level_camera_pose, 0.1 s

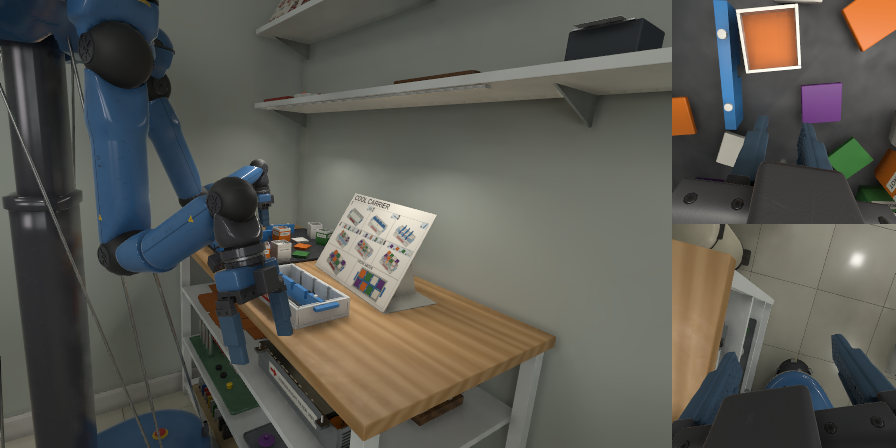R -94 306 537, 26 95 -16, -51 0 -86, 94. L -275 331 1521, 12 99 5, 43 0 -90, 32. Base. Camera 1232, 1 20 98, 100 -6 0
R476577384526595484449500414094 L431583630512599505543500410032 B500500500

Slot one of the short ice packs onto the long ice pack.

L428583641511599508553501415032
